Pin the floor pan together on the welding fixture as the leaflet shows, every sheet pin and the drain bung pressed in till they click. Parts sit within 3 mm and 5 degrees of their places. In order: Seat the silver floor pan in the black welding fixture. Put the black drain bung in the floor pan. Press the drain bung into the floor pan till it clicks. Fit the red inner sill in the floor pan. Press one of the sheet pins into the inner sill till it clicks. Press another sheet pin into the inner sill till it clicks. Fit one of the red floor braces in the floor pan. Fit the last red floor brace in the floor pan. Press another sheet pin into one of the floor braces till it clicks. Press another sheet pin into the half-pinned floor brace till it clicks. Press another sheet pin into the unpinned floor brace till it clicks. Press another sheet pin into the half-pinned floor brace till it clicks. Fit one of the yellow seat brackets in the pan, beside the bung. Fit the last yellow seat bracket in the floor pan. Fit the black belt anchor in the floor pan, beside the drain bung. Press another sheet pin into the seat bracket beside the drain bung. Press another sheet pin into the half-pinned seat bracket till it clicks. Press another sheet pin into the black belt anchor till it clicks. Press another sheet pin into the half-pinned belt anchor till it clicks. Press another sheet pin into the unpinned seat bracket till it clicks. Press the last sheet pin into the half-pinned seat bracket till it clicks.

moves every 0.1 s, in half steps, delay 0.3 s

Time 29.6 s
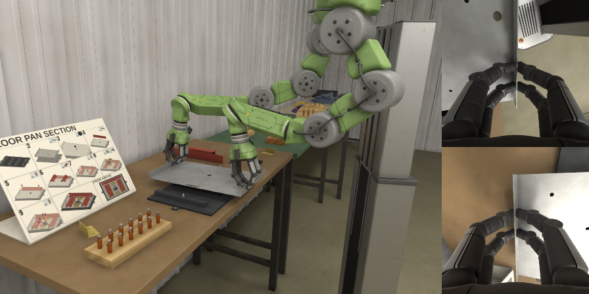C515 R453606588484598510587519454000t518496646i518506646m482506646r482496645e540537576 L525605522519598491586479453000t518506645i518495645m482496645r482507645e574545479

R511506496501502503500 L509516495501502503500
R509510495 L509518495
R505510498 L505514498
R503508499 L504510500
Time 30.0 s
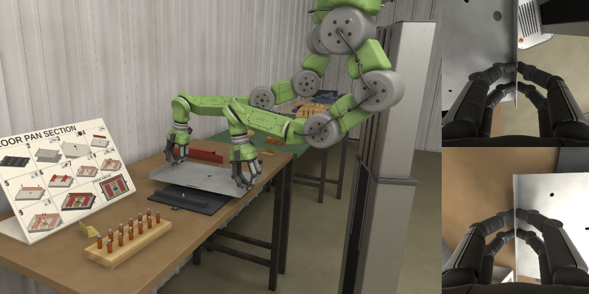C515 R454607588483598510587520454000t518496646i518506646m482506646r482496645e542538575 L526607521519598491586479453000t518506645i518495645m482496645r482507645e575546479

R503506499 L502506501
L503502499
R503496499
hold
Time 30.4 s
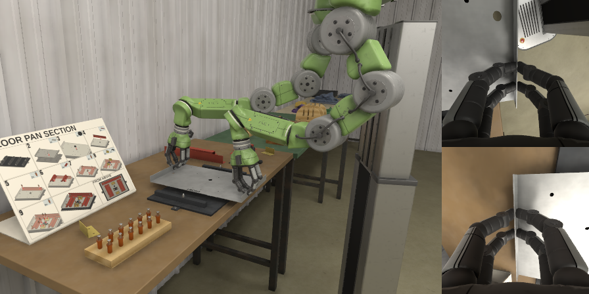C515 R454610588483598510587520454000t518496646i518506646m482506646r482496645e542539575 L526610521518598491586480453000t518506645i518495645m482496645r482507645e575548478

hold
R503498499t500517490i500477488m500476486r500521488 L503500499500500500500t500484491i500521489m500520489r500474484
Rt500499500i500499500m500499500r500501500 Lt500501500i500501500m500501500r500499500
R503498499500500500500i500501500m500501500r500499500 Li500499500m500499500r500501500
Rt500499500i500501500m500501500r500499500 Lt500501500i500499500m500499500r500501500
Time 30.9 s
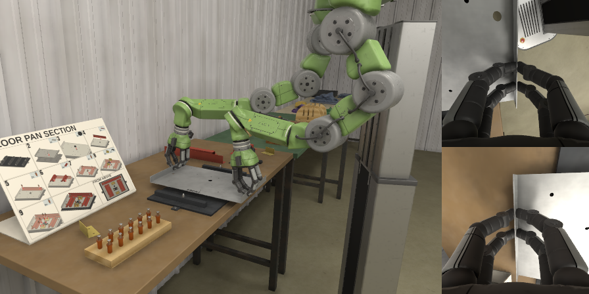C515 R454611588483598510587520454000t518496646i518506646m482506646r482496645e542539575 L526610521518598491586480453000t518506645i518495645m482496645r482507645e575548478

Rt500499499i500501499m500501499r500499499 Lt500501499i500499499m500499499r500501499
Rt500498499i500502499m500501499r500498499 Lt500502500i500498500m500498500r500501500
Rt500493500i500506500m500506500r500493500 Lt500503500i500497500m500496500r500503500
Ri500506500m500507500 Li500497500r500503500
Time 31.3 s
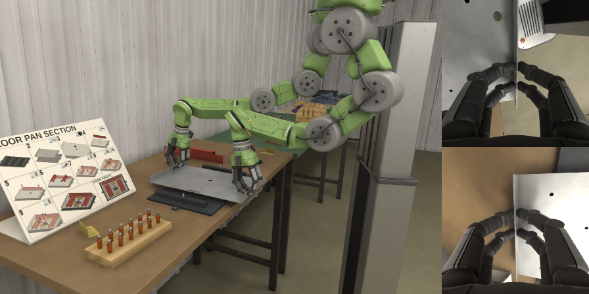C515 R454610588483598510587520454000t518493646i518509647m482509646r482493646e541539575 L526610521518598491586480453000t518509646i518493646m482494645r482509646e575548479

Ri500504501m500505501r500495501 L503498499t500501500i500497500m500496500
Rm500501501 Lt500501500i500496501m500496501r500502500
Lt500502500
Ri500499500m500499500 Lt500502501i500497501m500497501
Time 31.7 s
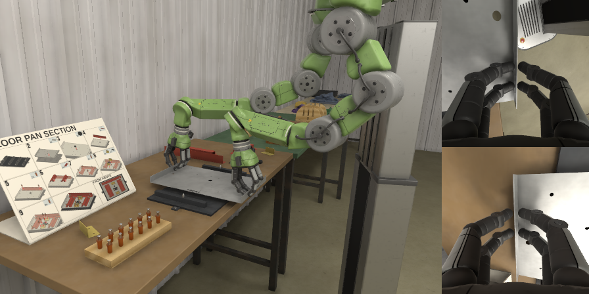C515 R454611588483598510587520454010t518488646i518513646m482513646r482488646e541539575 L526611521518598491586480453005t518511646i518491645m482491645r482512646e575548479

Lt500502501
Lr500501501
hold
R503482499 L503484499r500501500
R502454501 L503456499
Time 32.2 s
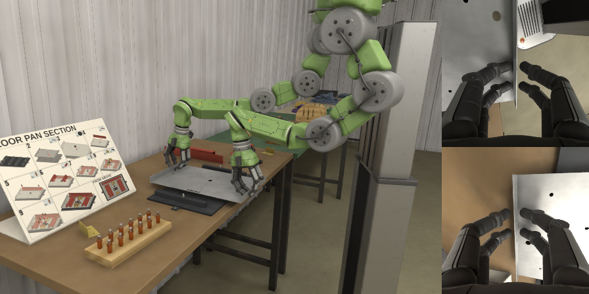C515 R454611588483598510587520454012t518486646i518514647m482514647r482486646e541539575 L526611521518598491586480453011t518514646i518486646m482486646r482514646e575548478

R501434498 L501438498
R503430499 L503432499
R503446499 L503448499
R502474501 L500476500
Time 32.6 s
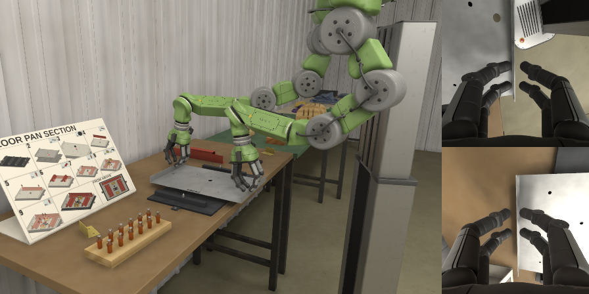C515 R454604588482598510587520454012t518486646i518514647m482514647r482486646e542538575 L526604521518598491586480453012t518514647i518486646m482486646r482514646e575546478

L500494500
hold
R501498498
L503500499 B500502496
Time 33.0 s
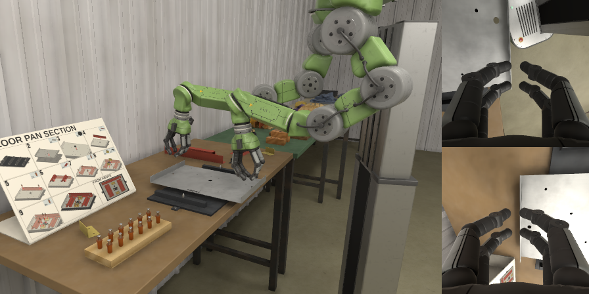C515 R454596588483598510587520454012t518486646i518514647m482514647r482486646e542535575 L526596521518598491586480453012t518514647i518486646m482486646r482515646e575541479

B501507484
B503515467
B505522451
B506527440
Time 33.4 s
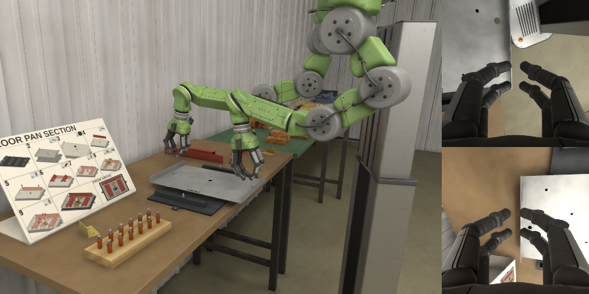C515 R455596589483598510586520453012t518486646i518514647m482514647r482486646e542535575 L526596522518598491585480452012t518514647i518486646m482486646r482515646e575540479

B507529435
B507529435
B506526441
B505521451
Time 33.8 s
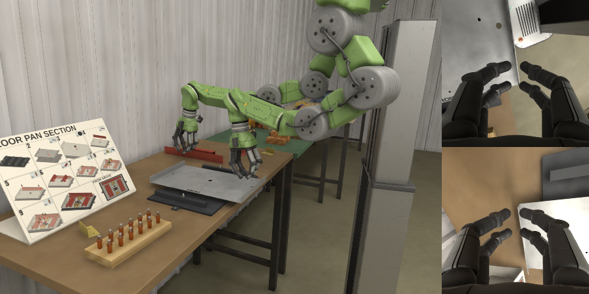C515 R463596602485598513578520441012t518486646i518514647m482514647r482486646e547535575 L523596525516598488577480440012t518514647i518486646m482486646r482515646e566541475

B503515465
B501508482
hold
hold
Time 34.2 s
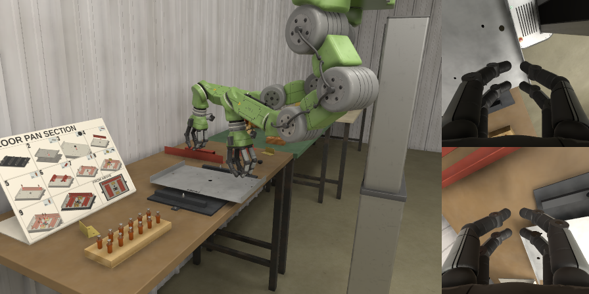C515 R474596614487598515567520429012t518486646i518514647m482514647r482486646e553535575 L521596528514598486566480428012t518514647i518486646m482486646r482515646e554540473

hold
hold
hold
R513498486500498500500t500498500i500501500m500501500r500498500 L483500503500516500500t500502500i500498500m500498500r500501500
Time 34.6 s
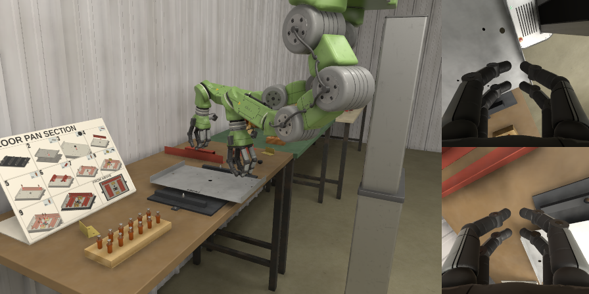C515 R476596616487598515566520427012t518486646i518514647m482514647r482486646e554535574 L521596529514598485565480427012t518514647i518486646m482486646r482515646e552540472

R528498473498496499500t500493500i500507500m500507500r500493500e512510492 L465498510500534500500e483496527
R542500462497494497500 L450498517500550500500r500501500e476496537
R551498453497492497500m500505500 L442498521500562500500e472502542
R557502447497492497500 L434498523499566502500e470510541
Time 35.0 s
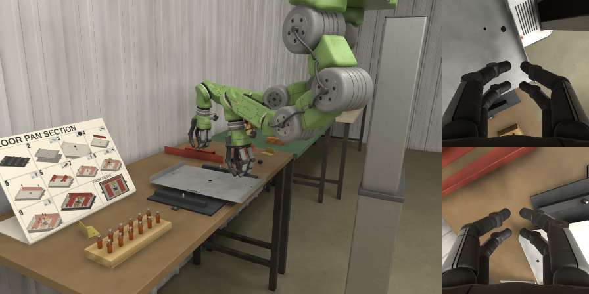C515 R478596613488598515567519428016t518484646i518516647m482516647r482484646e557537573 L517596530512598484555479419014t518516647i518485646m482485646r482515646e550540475

R558500445497492497500 L433498522501566503500
R558500445496492494500 L433498522501568503500
R557500445496490494500 L433496522502568501500
R557500443496490494500 L433498522502568501500
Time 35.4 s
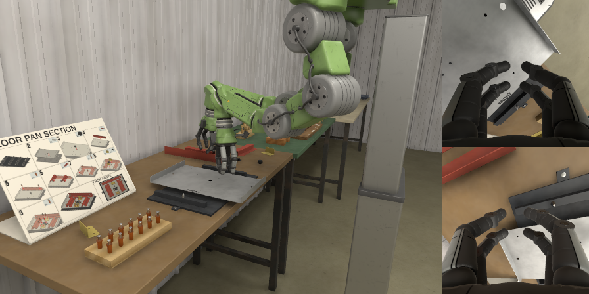C515 R489596604488599513571517431026t518479646i518521647m482521647r482480646e566540568 L505596534505598480518479404016t518516647i518484646m482484646r482516646e545541482

R559500444496492494500 L435498521501568503500
R559500444495492496500 L435498521501566503500
R560502446495490496500 L433498522501566503500
R558502445496490494500 L433498522501568503500
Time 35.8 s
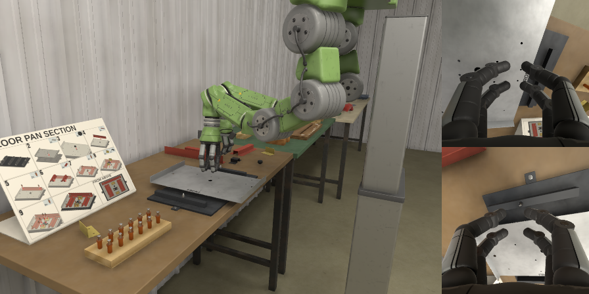C515 R502596591491599510576513437026t518479646i518521647m482521647r482479646e581544560 L488596539494598480463480409016t518516647i518484646m482484646r482516646e538546490

R558500445496492494500 L433498520503568503500
R557500443496492494500 L433498520504568502500
R559502444494492493500 L432498519502568501500
R558502445495490496500 L431496521501568503500
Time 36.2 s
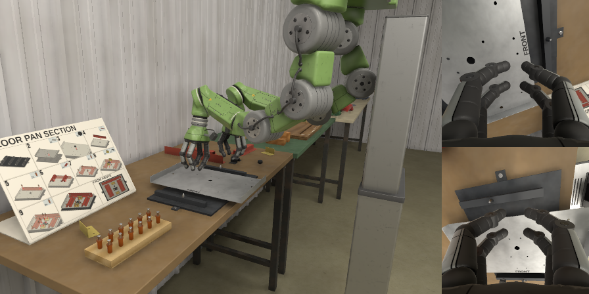C515 R514596581493599507580510441026t518479646i518521647m482521647r482479646e590545557 L474596544486598485428480433016t518516647i518484646m482484646r482516646e533547494

R559500444495490496500e555488490 L433496522503568503500
R559500444495492496500 L433498520503568503500
R558502445496492494500 L432498519501566503500
R557502447496492494500 L432498519502566501500
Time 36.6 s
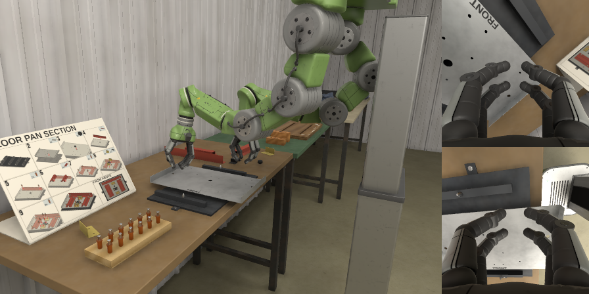C515 R528596567496600504585506447026t518479646i518521647m482521647r482479646e606544553 L457596549481598496404480482016t518516647i518484646m482484646r482516646e524546498

R551504451495492496500 L433500520504564502500
R539512463495494496500 L449510516504552502500
R524520478 L465518510501536503500
R511516490498498499500e504530502 L482514505501520503500e490492502
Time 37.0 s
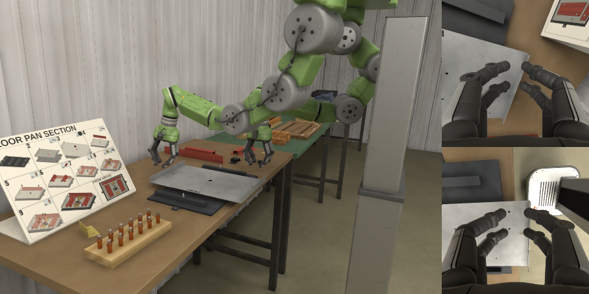C515 R540596556499600501588502452026t518479646i518521647m482521647r482479646e617543553 L442596553481598506407480530016t518516647i518484646m482484646r482516646e513541501

hold
hold
hold
hold
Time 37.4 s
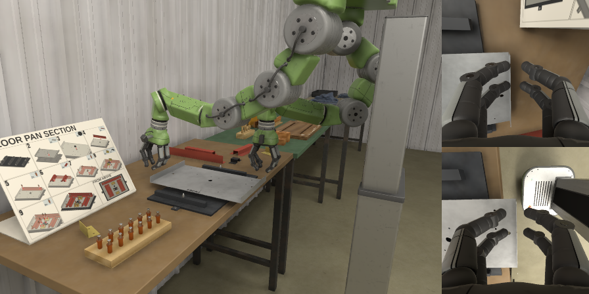C515 R543599554500600500589500454026t518479646i518521647m482521647r482479646e620545553 L437599555482598509413480546016t518516647i518484646m482484646r482516646e509539502

L501498498
L500498500
R501502498
hold
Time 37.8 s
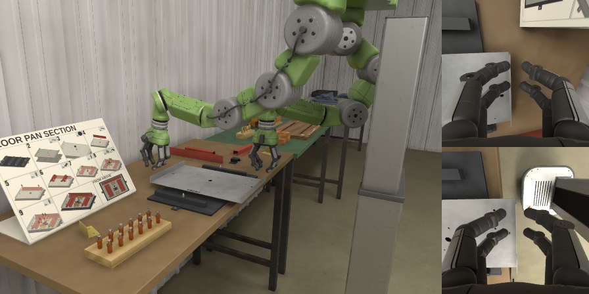C515 R543599554500600500589500454026t518479646i518521647m482521647r482479646e619546553 L437599555481598510414479546016t518516647i518484646m482484646r482516646e510539502

hold
hold
R504518500 L503520497
R504538500 L504540495502498501500
R503542499 L503544495
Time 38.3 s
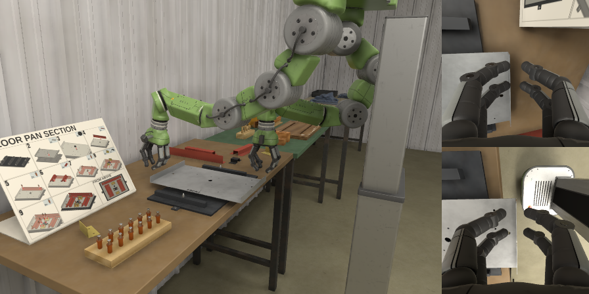C515 R543600553500600500589500454026t518479646i518521647m482521647r482479646e619546553 L437599555482598510413479546016t518516647i518484646m482484646r482516646e510539502

R502534501 L502534496
R500526500 L501526498500500500500
R503522499 L503522499
R503512497
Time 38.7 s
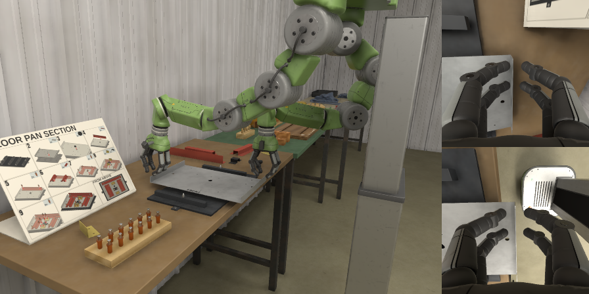C515 R543607554500600500589500454026t518479646i518521647m482521647r482479646e620549553 L437606555481598510413479545016t518516647i518484646m482484646r482516646e510541501

hold
L501498498
Rt500502500i500497500m500497500r500502500 Lt500497500i500502500m500502500r500498500
R500500500t500504500i500495500m500495500r500504500 Lt500495500i500504500m500504500r500495500
